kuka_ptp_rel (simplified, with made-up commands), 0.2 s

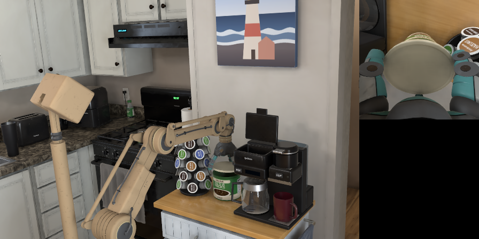R joints 3 46 95 0 91 -76, 722 -42 1037, -1 0 -100, 30 95 0, 133, tips 0 -80 120, 67 38 120, -71 41 118. Torso joints 32. Camera -832 -1015 1737, 76 60 -25, 61 -79 -6

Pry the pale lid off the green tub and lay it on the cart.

PTP_REL {A1 0.42, A2 -6.62, A3 3.80, A4 -0.43, A5 -0.33, A6 5.44}
GRIP(123.7)
SET_thumb({thumb_x -1.0, thumb_y -0.3, thumb_z -0.4})
